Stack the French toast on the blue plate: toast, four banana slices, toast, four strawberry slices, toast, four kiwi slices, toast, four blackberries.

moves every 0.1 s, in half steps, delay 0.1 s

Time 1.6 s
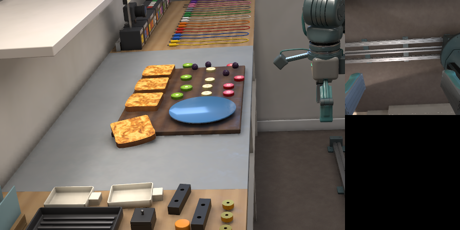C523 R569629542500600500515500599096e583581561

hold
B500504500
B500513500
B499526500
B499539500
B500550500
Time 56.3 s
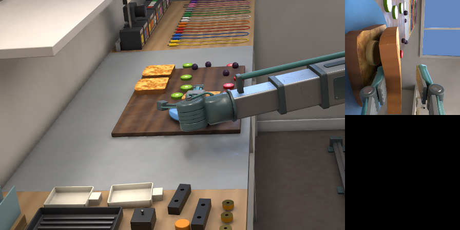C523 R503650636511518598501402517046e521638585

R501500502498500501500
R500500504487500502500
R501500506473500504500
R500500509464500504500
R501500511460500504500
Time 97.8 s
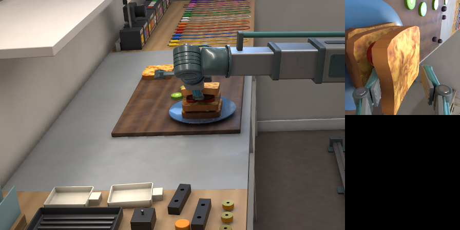C523 R503644637511565575509424564050e521610597

R495504460481500503500
R495486462477500503500
R496468473469500504500
R494458492462504508500
R490462512460508509500
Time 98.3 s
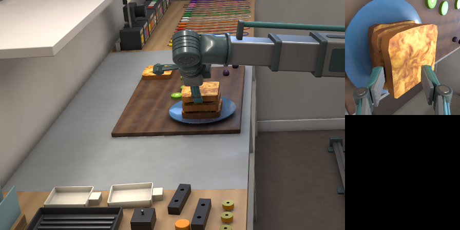C523 R502641631509577563511436576050e521600598

R482476545465518511500
R476490572470528513500
R471500595475534513500
R469506603476538514500
R468510606476538514500
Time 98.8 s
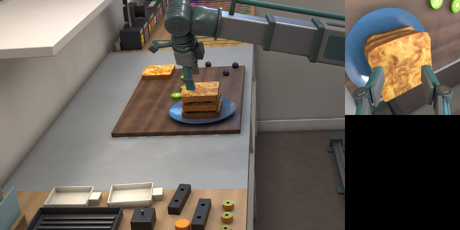C523 R497637643510591541530458586050e515592621

R467510604476538514500
R469514603478536513500
R469520598478536513500
R472534592479536515500
R475546584477538516500
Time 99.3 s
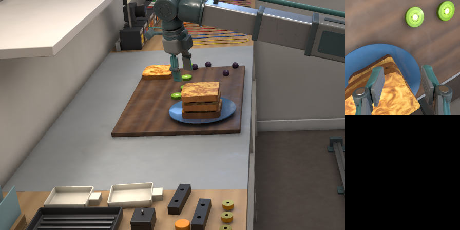C523 R491641666509597521557478579050e509592650

R477560574476536514500
R479570566478534513500
R482570554481530512500
R486558543485526510500
R491536527490516507500
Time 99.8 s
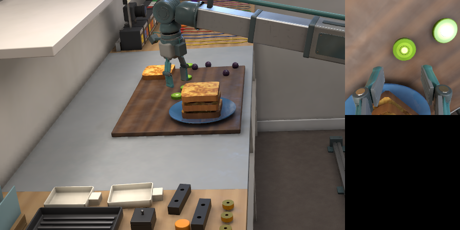C523 R486655681502600502578497563050e507602670

hold
R499506503
hold
hold
R500516500
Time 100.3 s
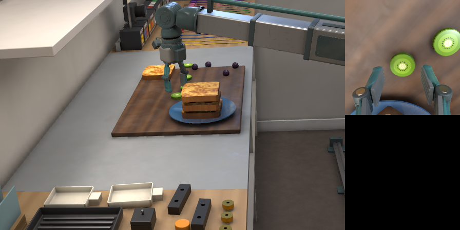C523 R485658683500600500580500560050e508604673

R502530499
R502538499
R502534499
R500522500
hold
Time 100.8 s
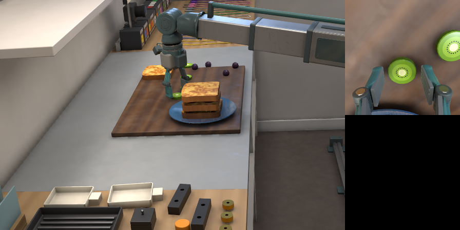C523 R485663683500600500580500560050e508610673

hold
hold
R500500500500500500487
hold
hold
hold
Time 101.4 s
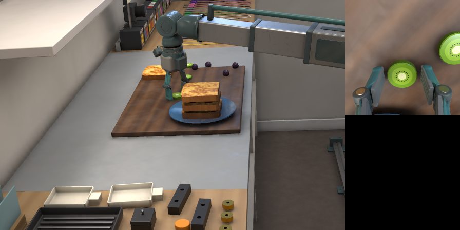C523 R485664683500600500580500560044e508610673

hold
hold
R500496500
R501472497
R503444492
R507414474
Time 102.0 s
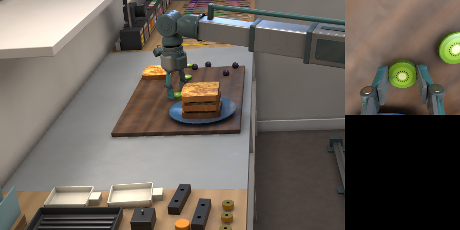C523 R485662683500600500580500560038e508607672

R512398453
R518394428
R525404411
R529432394
R532458381
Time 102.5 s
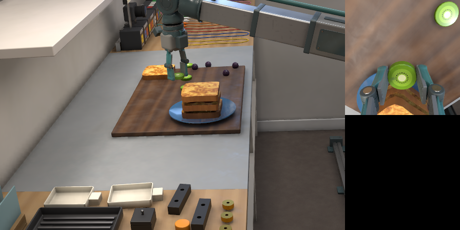C523 R489641670500600500580500560038e512589659

R534482376
R534496380
R530510395
R523522417
R514534448
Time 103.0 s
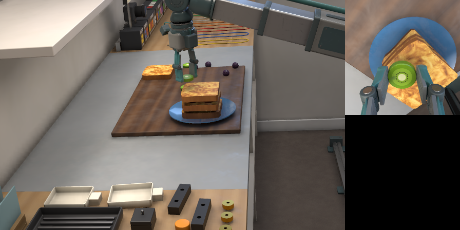C523 R496638645500600501580500560038e520589638

R507540474
R503530492
hold
hold
hold
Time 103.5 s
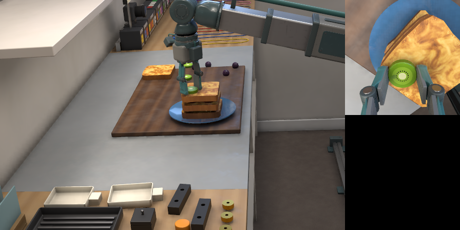C523 R497644640500600500580500560038e521593635

R500500500500500500512
hold
hold
hold
hold
hold
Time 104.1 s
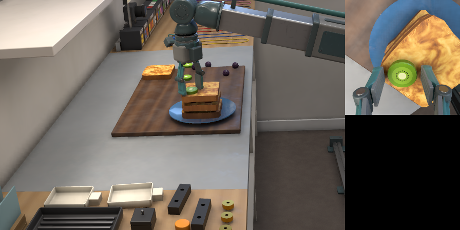C523 R497644640500600500580500560050e521593635

R499496503
R499478512
R497458526
R496458563
R494472599
R491490625
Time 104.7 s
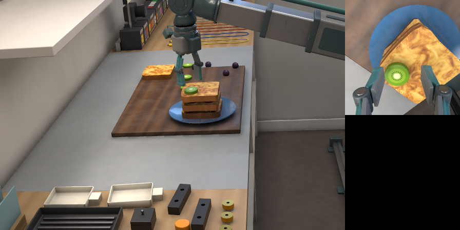C523 R496638649500600500580500560050e520588643

R489502635
R491516634
R492532631
R493552624
R491566616500500500500
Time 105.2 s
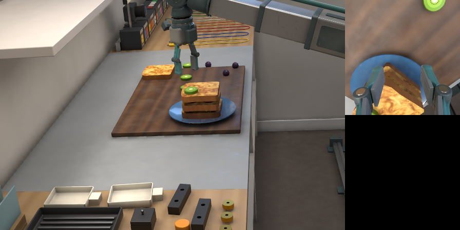C523 R494642677500600500580500560050e517591668

R492570605
R493566593
R495556579
R496546563
R498530541
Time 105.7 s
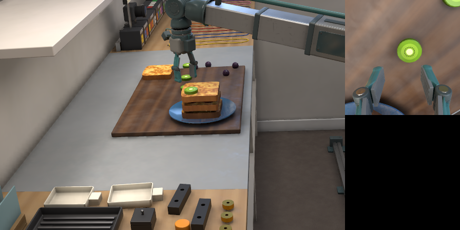C523 R493656697500600499580500560050e515603686

hold
hold
hold
R500514500
R500528500
R502538499
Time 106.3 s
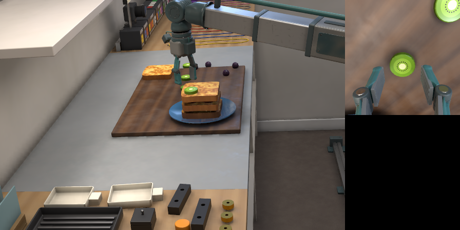C523 R493659700500600500580500560050e514606688

R502534499
R500522500
R500510500
hold
hold
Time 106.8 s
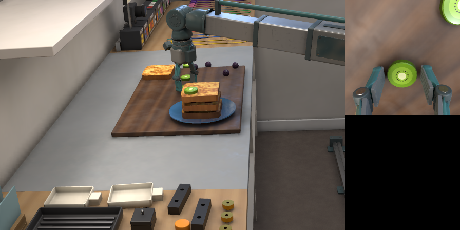C523 R493664699500600500580500560050e515610687

R500500500500500500487
hold
hold
hold
R499496498
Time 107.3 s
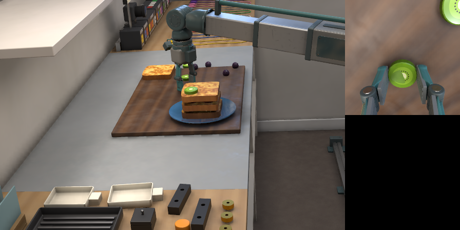C523 R493664699500600500580500560037e515610687

R501476497
R502450490
R509428469
R514418444
R522418419
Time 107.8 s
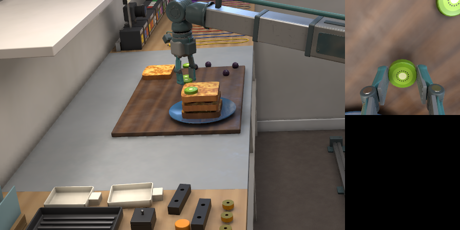C523 R494654695500600500580500560037e516601683

R524424405
R528434399
R529440394
R531456388
R531470384
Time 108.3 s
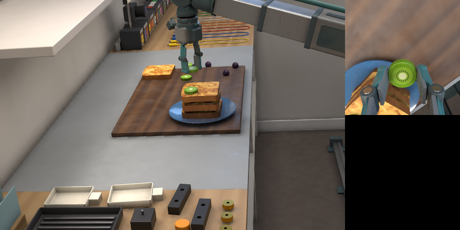C523 R500639673500600500580500560037e522589664

R531486379
R531494379
R531500384
R529504394
R525514411
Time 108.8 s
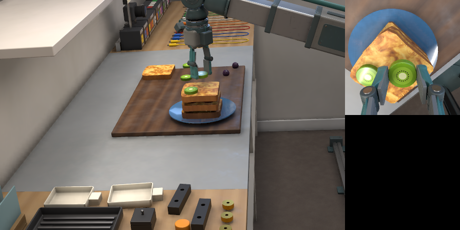C523 R507638648500600500580500560037e530588641

R521524429
R512534456
R506536477
R501528493500500500500
hold
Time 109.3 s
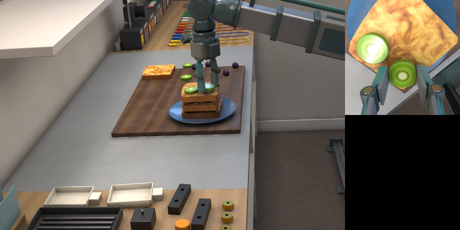C523 R509644638500600500580500560037e533594633

hold
hold
R501500502500500500513
hold
hold
hold
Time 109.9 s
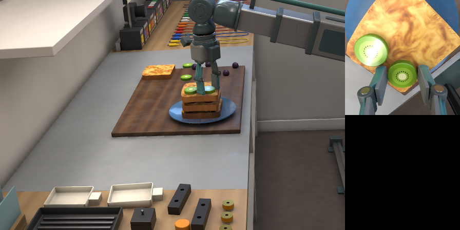C523 R510644638500600500580500560050e533594633

R498496501
R496476511
R494456528
R488456564
R481472601
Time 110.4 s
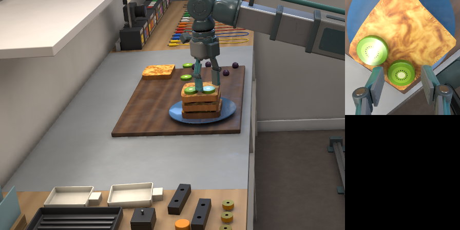C523 R509639643500600500580500560050e532589637

R476490626
R474498636
R475506638
R475514638
R474526636
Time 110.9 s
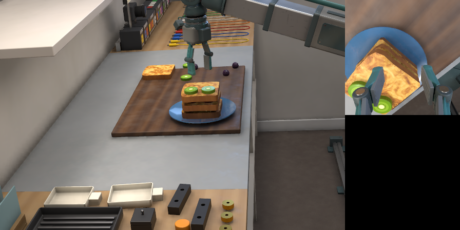C523 R504638668500600500580500560050e525588662

R475536633
R476544631
R476548631
R475550629
R474548627
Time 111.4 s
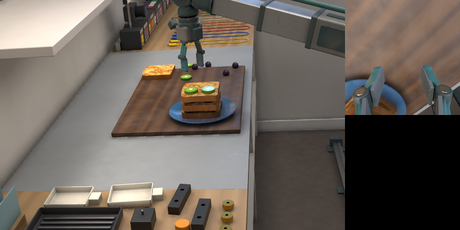C523 R498648700500600500580500560050e519596688

R478546621
R481542610
R484536593
R486528574
R490518547
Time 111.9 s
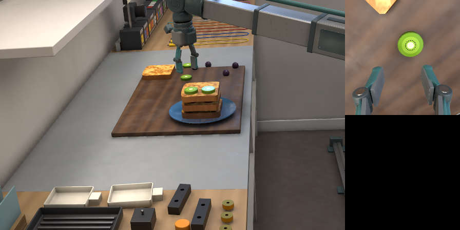C523 R494656721500600500580500560050e514603708

hold
hold
hold
R499516498
R499530498
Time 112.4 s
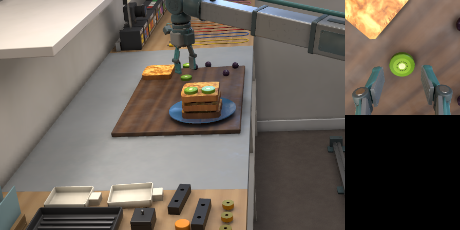C523 R493658725500600500580500560050e513604711

R501538497
R502534499
R502524499
hold
hold
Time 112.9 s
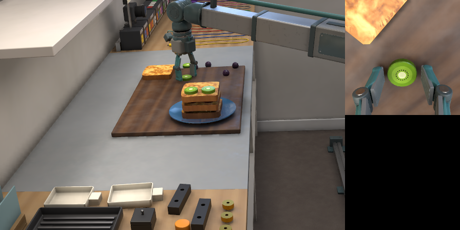C523 R493664725500600500580500560050e513610710

hold
R500500500500500500487
hold
hold
hold
R499494498
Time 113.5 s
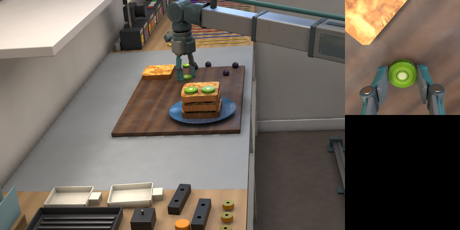C523 R493664725500600500580500560038e513610710

R500472496
R502446486
R510432453
R521432416
R527440388
